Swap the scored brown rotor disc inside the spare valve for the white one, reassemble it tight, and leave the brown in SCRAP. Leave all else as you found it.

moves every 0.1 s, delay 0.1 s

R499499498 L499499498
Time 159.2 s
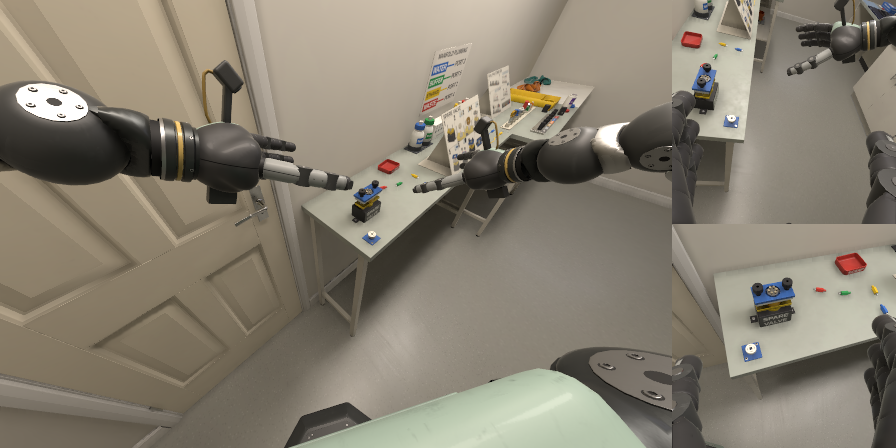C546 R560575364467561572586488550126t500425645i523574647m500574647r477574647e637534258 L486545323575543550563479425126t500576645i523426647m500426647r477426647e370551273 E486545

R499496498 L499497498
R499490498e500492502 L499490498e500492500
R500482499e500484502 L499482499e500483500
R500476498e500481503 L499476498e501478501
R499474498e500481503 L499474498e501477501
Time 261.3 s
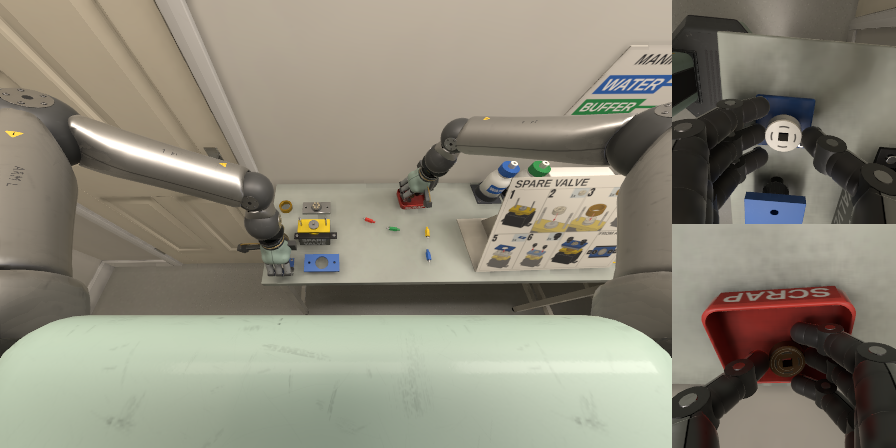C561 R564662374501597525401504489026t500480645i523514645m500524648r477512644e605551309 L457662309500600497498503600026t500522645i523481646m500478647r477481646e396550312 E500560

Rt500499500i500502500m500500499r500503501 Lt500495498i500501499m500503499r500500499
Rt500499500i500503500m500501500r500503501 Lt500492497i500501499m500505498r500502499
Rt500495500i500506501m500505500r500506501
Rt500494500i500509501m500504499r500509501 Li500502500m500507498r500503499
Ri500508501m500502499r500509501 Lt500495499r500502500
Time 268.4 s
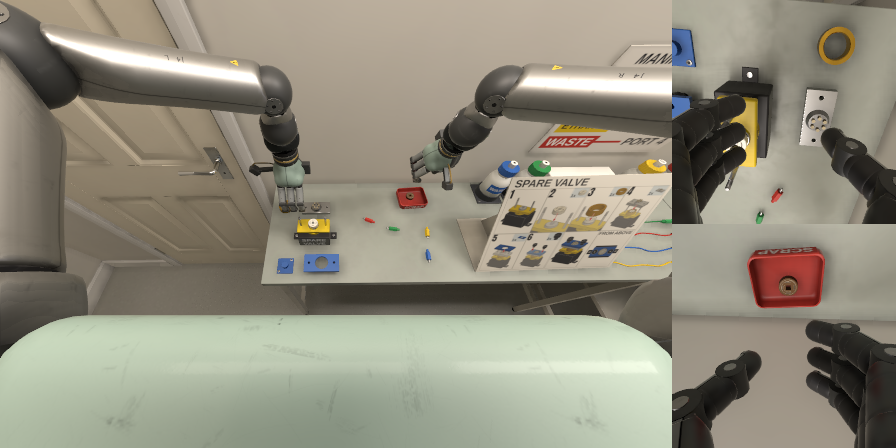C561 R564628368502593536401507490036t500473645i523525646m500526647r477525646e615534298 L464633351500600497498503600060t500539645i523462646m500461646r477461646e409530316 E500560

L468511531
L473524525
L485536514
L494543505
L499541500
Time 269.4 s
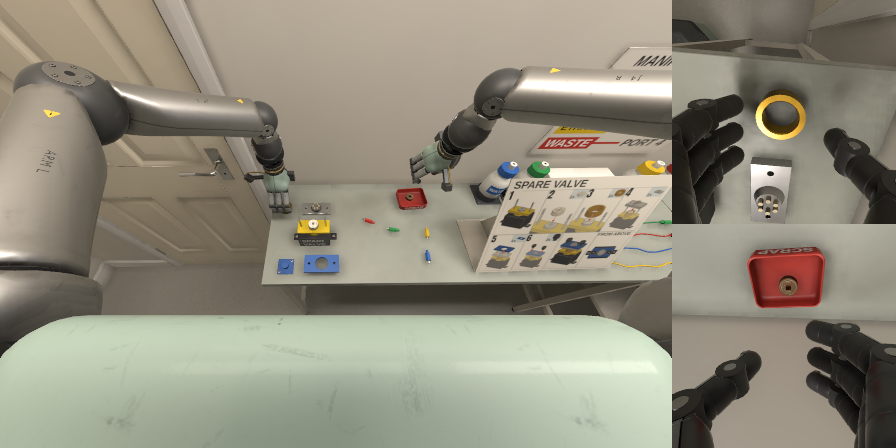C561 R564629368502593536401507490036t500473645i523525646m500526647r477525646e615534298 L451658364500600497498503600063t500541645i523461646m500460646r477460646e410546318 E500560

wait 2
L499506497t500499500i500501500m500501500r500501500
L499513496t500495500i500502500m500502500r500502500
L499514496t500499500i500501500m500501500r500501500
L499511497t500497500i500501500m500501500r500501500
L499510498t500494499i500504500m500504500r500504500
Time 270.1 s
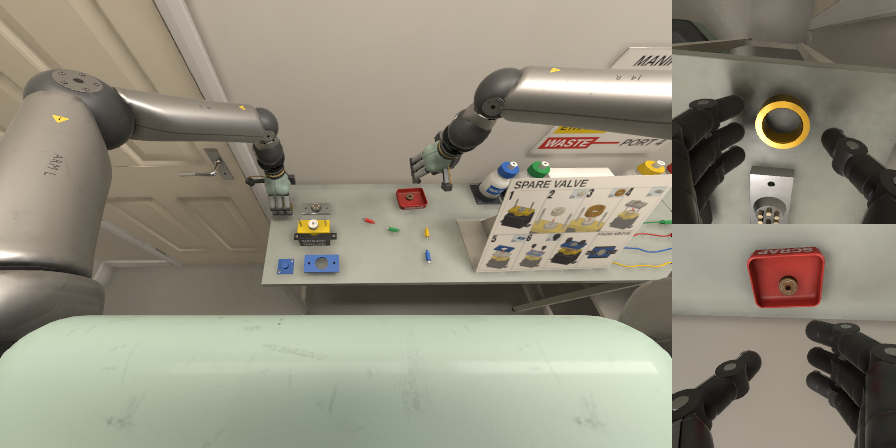C561 R564629368502593536401507490036t500473645i523525646m500526647r477525646e615534298 L451662363500600497498503600060t500539645i523462646m500461646r477462646e410548318 E500560

L500508499t500497500i500503500m500503500r500503500
L500505499t500495500i500506500m500506500r500506500
Lt500496500i500508500m500508500r500508500
Lt500496500i500505500m500510500r500510500
Lt500495500i500505500m500505500r500505500
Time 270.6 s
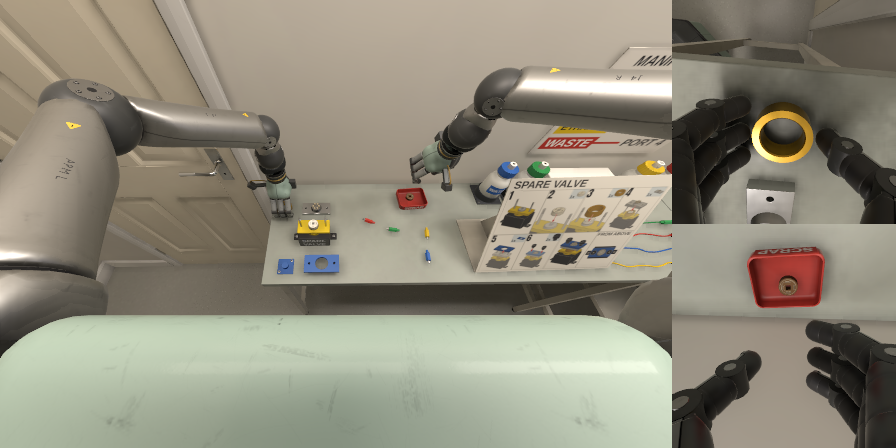C561 R564629368502593536401507490036t500473645i523525646m500526647r477525646e615534298 L451666363500600498498502600049t500534645i523468646m500467646r477467646e411551318 E500560

Li500505500m500499500r500505500
Lt500498500i500501500m500501500r500501500
Lt500495499i500501499m500504499r500502499
Lt500491498i500502499m500507499r500503499
L499499498i500503499m500507499r500503499
L499497498t500490498i500504500m500509499r500504500
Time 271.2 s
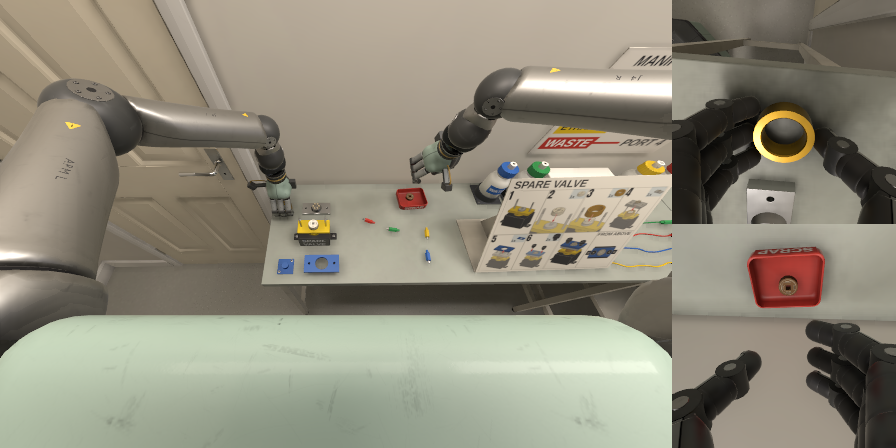C561 R564629368502593536401507490036t500473645i523525646m500526647r477525646e615534298 L451666363500600498498502600042t500530645i523474646m500471646r477475646e411551318 E500560

L500493499
L500488499i500503500m500512498r500503500
L500483499t500491498i500504499m500513497
L499473499r500502499
L499463499m500513497r500502500
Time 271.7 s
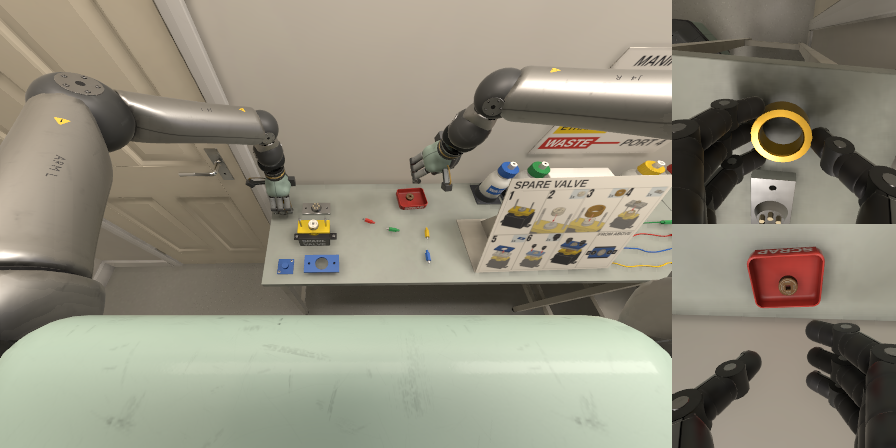C561 R564629368502593536401507490036t500473645i523525646m500526647r477525646e616534298 L451662363500600498498502600041t500528644i523477646m500470647r477479646e410548318 E500560

L499454499
L501450497
L509453489e499473495
L519462479e503477496
L528478470e506487499
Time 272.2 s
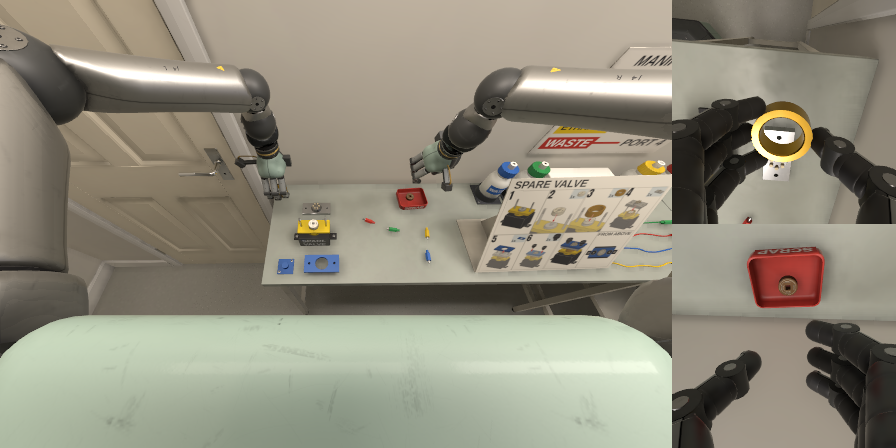C561 R564628368502593536401507490036t500473645i523525646m500526647r477525646e616534298 L453638361500600498498502600041t500528644i523477646m500470647r477481646e405533315 E500560

L534492465e510496503
L536499462e515501506
L535500463e515501506
L532499466
L527500470
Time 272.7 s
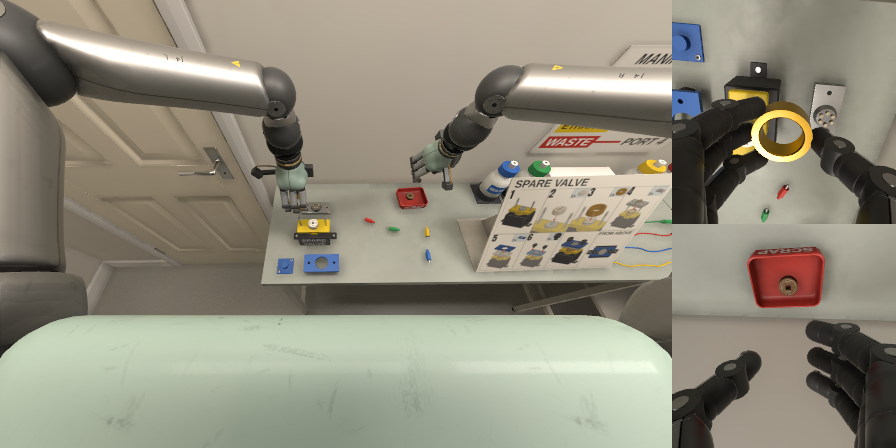C561 R564628368502593536401507490036t500473645i523525646m500526647r477525646e615534298 L470632343500600498498502600041t500528644i523477645m500470647r477481646e410529316 E500560

L517507480
L508515490
L502520496
L499519499
L498511499
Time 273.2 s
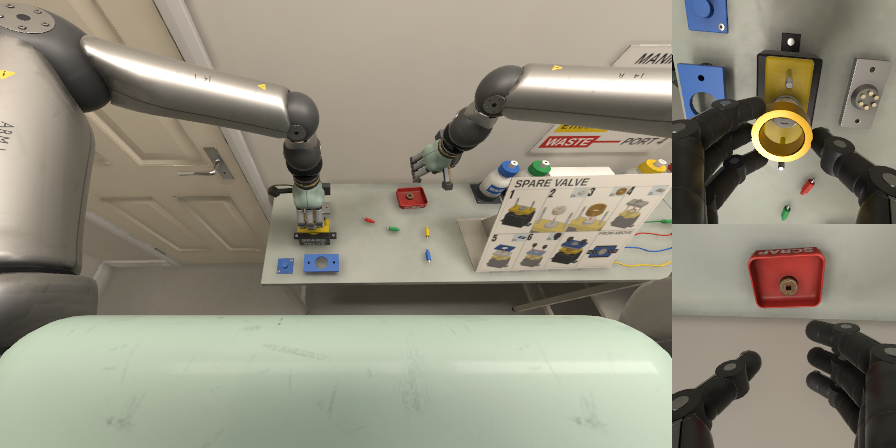C561 R564628368502593536401507490036t500473645i523525646m500526647r477525646e615534298 L479637335500600497498503600041t500528644i523477645m500470647r477481646e416534319 E500560

hold
hold
hold
L500501499
L500503500
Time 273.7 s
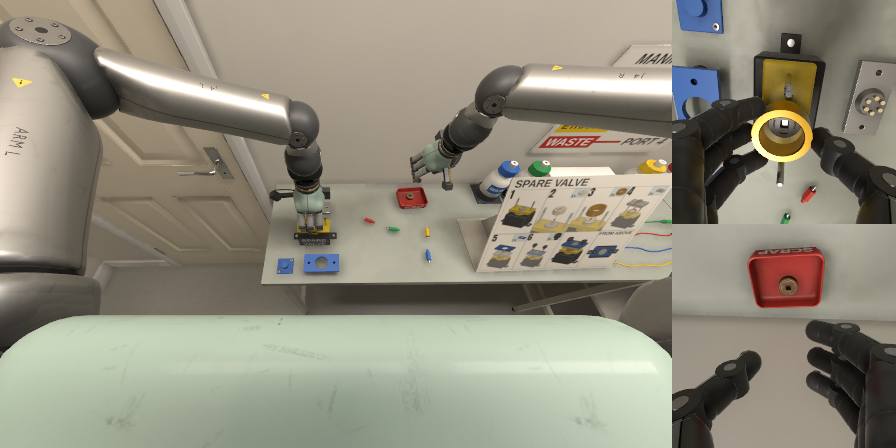C561 R564628368502593536401507490036t500473645i523525646m500526647r477525646e615534298 L479641335500600497498503600041t500528644i523477645m500470647r477481646e416536319 E500560

L500505500
L499505500
L499506499
L499506499
L499506499
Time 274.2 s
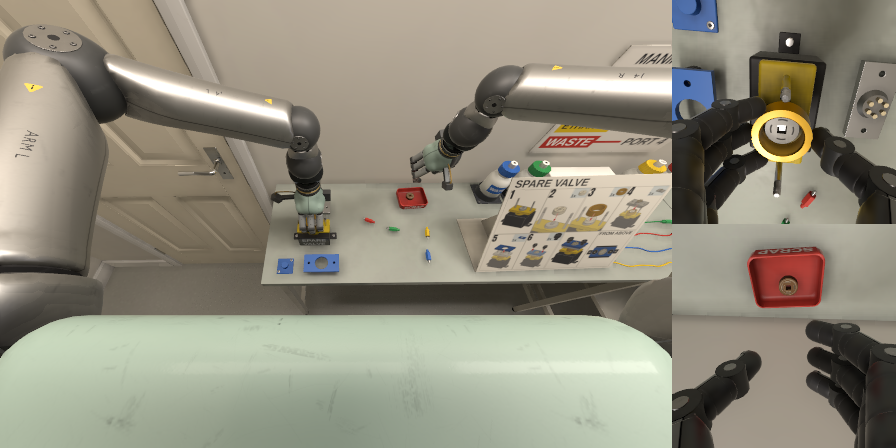C561 R564628368502593536401507490036t500473645i523525646m500526647r477525646e615534298 L479644335500600497498503600041t500528644i523477645m500470647r477481646e417538319 E500560

L499505499
Li500502500m500514497
hold
hold
L500500498t500493499i500501500m500510498
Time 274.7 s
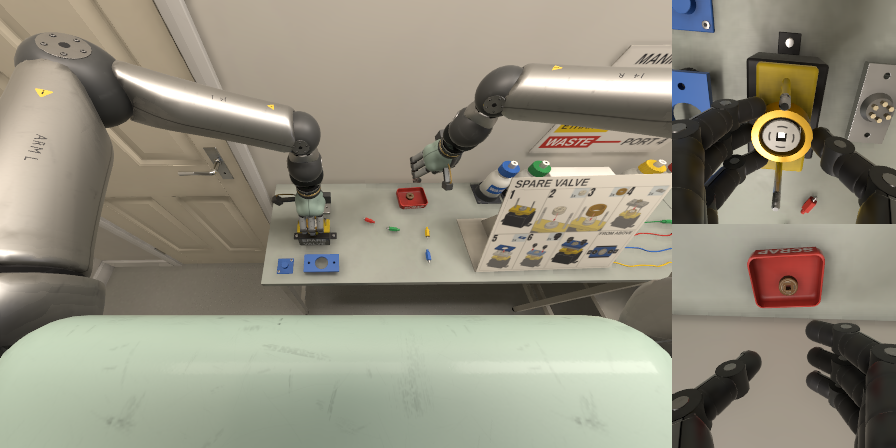C561 R564628368502593536401507490036t500473645i523525646m500526647r477525646e615534298 L479646335500600497498503600041t500528644i523478646m500470647r477481646e417539320 E500560

Lt500498500m500503500
Lt500500499i500499500m500499500
L499500499t500500499r500499500
Lt500501500i500498500m500499500r500498500
Lt500501500m500499500
Lt500503500i500497500m500497500r500496500
Lt500507500i500491500m500494499r500490500
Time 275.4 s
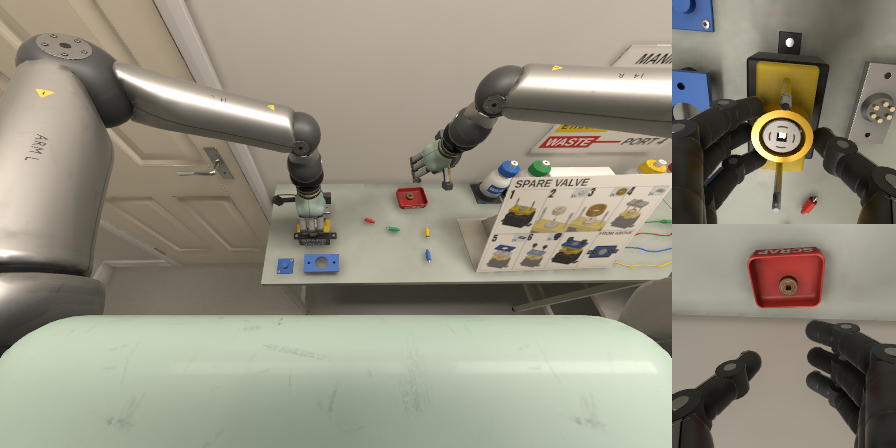C561 R564628368502593536401507490036t500473645i523525646m500526647r477525646e615534298 L479647335500600497498503600045t500531645i523476646m500468647r477480646e417539320 E500560

Lt500509501i500488501m500492500r500484501
Lt500507501m500495500
Lt500504500m500498500
Lt500501500i500497500m500501500
L499496499
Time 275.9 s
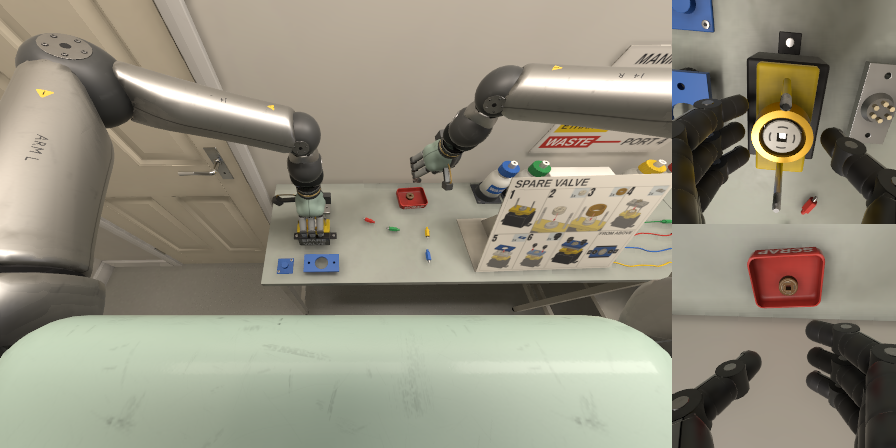C561 R564628368502593536401507490036t500473645i523525646m500526647r477525646e615534298 L479647335500600497498503600060t500539645i523464647m500461647r477464647e417539320 E500560

L499483499r500499500
L499471502t500502500i500498500m500499500r500498500
L499469515t500503500i500497500m500498500r500497500e502480497
L498474530r500497500e509484499
L499485542e515493502
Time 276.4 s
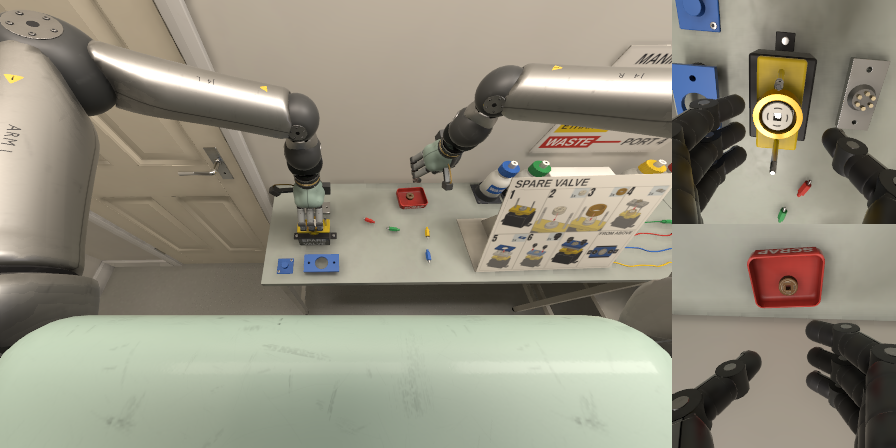C561 R564628368502593536401507490036t500473645i523525646m500526647r477525646e615534298 L479637338500600498498502600061t500540645i523461647m500462647r477462647e416533319 E500560

L499498546t500501500e518501504
L498513543
L498526535
L498538518
L499544505
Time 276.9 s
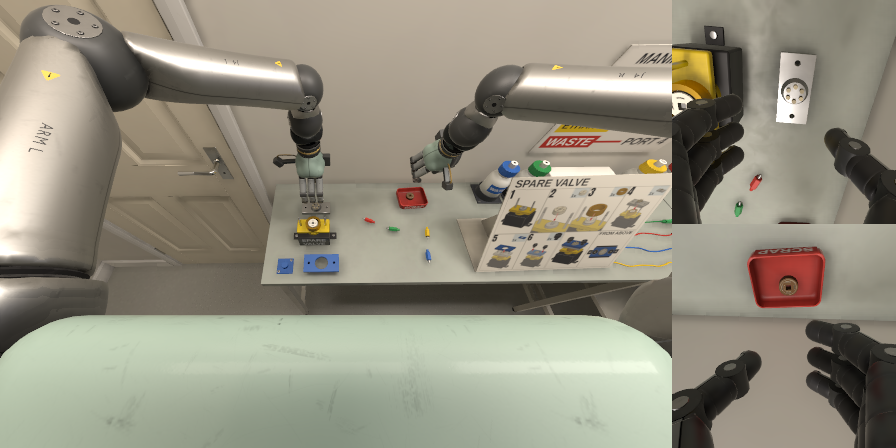C561 R564628368502593536401507490036t500473645i523525646m500526647r477525646e615534297 L478639361500600497498503600063t500541645i523460647m500461647r477460647e426535321 E500560

L499540499
L499531498
L499518498
hold
hold
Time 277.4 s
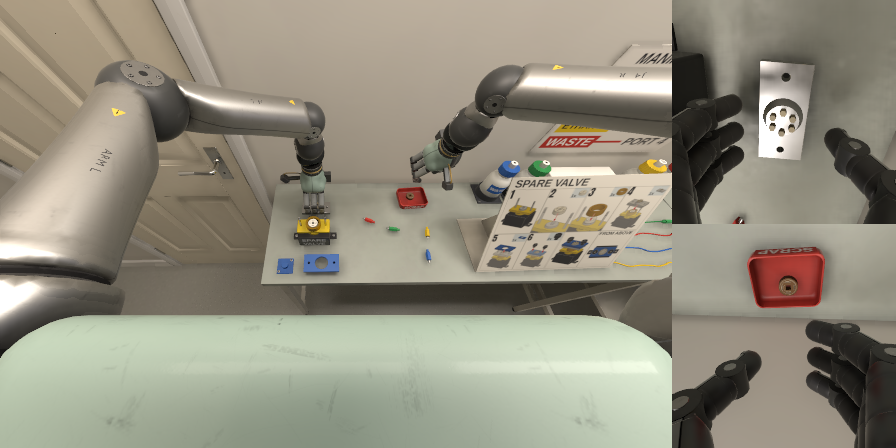C561 R564628368502593536401507490036t500473645i523525646m500526647r477525646e615534297 L478657363500600497498503600063t500542645i523460647m500461647r477460647e430547322 E500560

hold
hold
hold
L499508498t500498500i500501500m500501500r500501500
L498517497t500492499i500504500m500504499r500504500
L498518497t500497500i500503500m500503500r500503500
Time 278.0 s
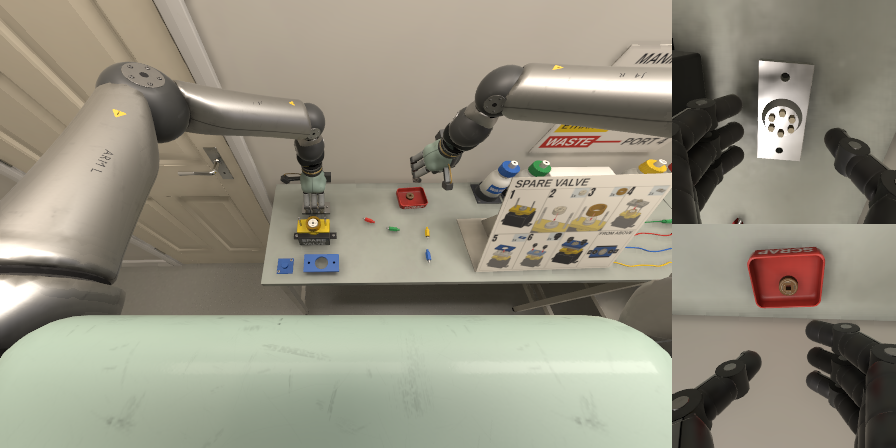C561 R564628368502593536401507490036t500473645i523525646m500526647r477525646e615534298 L478659363500600497498503600063t500541645i523460647m500461647r477460647e430548322 E500560

L499514498t500495500i500506500m500506500r500506500
L499508498t500494500i500508500m500508500r500508500
Lt500491500i500510500m500510500r500510500
Lt500495500i500502500m500502500r500502500
Lt500488498i500505499m500505499r500505499
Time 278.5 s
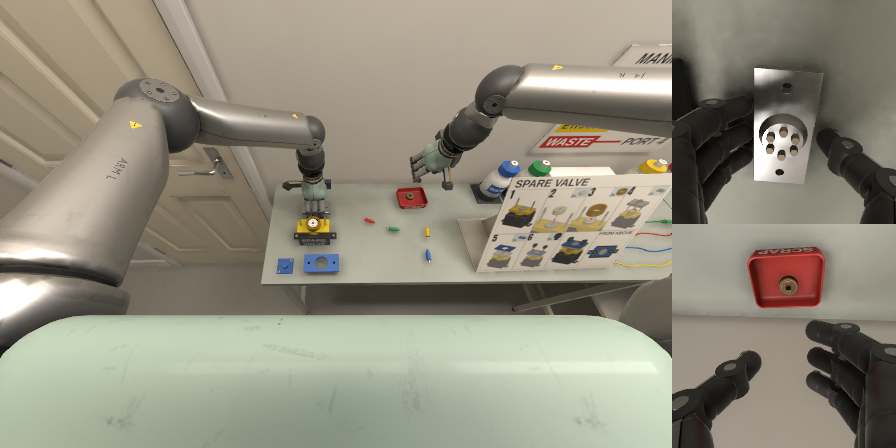C561 R564628368502593536401507490036t500473645i523525646m500526647r477525646e615534298 L478665362500600498498502600047t500534645i523469647m500469647r477469647e431552322 E500560

Lt500481495i500508498m500508498r500508498
Lt500480494i500509498m500510498r500509498
Lt500479493i500512497m500513497r500512497
hold
L499499498
L499497498
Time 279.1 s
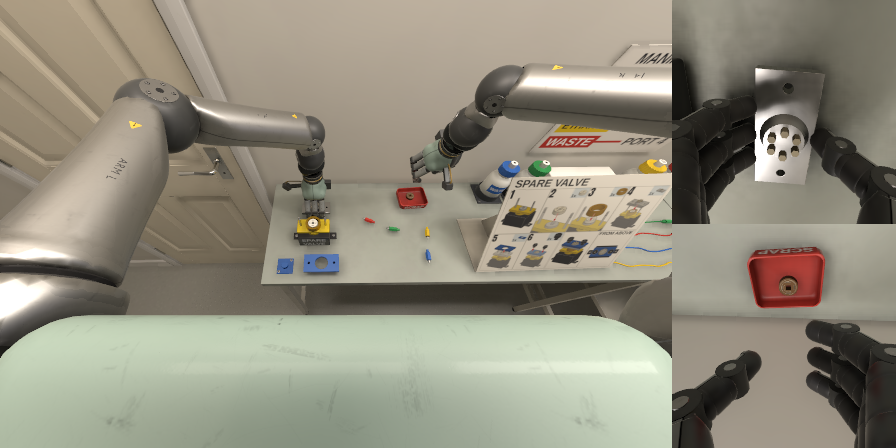C561 R564628368502593536401507490036t500473645i523525646m500526647r477525646e615534297 L478665362500600498498502600041t500529644i523471646m500471646r477471646e431553322 E500560

L499493499
L499487500
L499481499
L499470499e498480500
L499460499
